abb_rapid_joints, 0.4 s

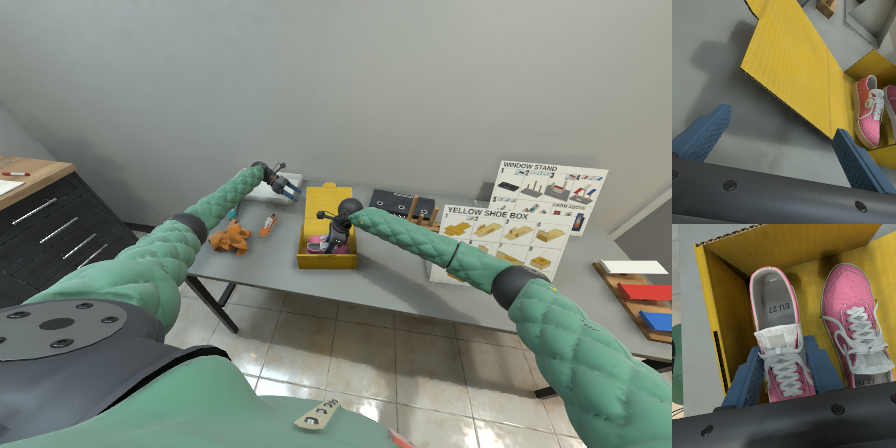R joints 59 9 -83 86 -104 71 -37, 659 272 873, -19 37 -91, 93 36 -5, 40. L joints 46 44 -38 47 -67 85 -75, 902 532 887, 12 -83 -55, -89 -33 31, 105. Torso joints 815. Base. Head 21 45. Camera 143 37 1576, 66 25 -71, 36 -93 0
T_ROB_R: MoveAbsJ [59.1,8.6,-83.0,86.5,-104.2,71.2,-37.2], vmax, fine, tool0;
T_ROB_R: g_MoveTo 40.5;
T_ROB_L: MoveAbsJ [46.3,43.5,-37.9,47.1,-67.1,85.4,-75.3], vmax, fine, tool0;
T_ROB_L: g_MoveTo 104.6;
Set_torso [814.6];
Set_base [0.0,0.0,0.0];
Set_head [20.9,44.5];

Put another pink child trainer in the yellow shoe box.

T_ROB_R: MoveAbsJ [57.4,8.2,-84.1,84.2,-105.5,69.0,-39.1], vmax, fine, tool0;
T_ROB_R: g_MoveTo 56.5;
T_ROB_L: MoveAbsJ [46.3,43.5,-37.9,46.9,-67.1,85.5,-75.4], vmax, fine, tool0;
Set_base [0.0,-0.1,0.0];
Set_head [20.8,44.5];
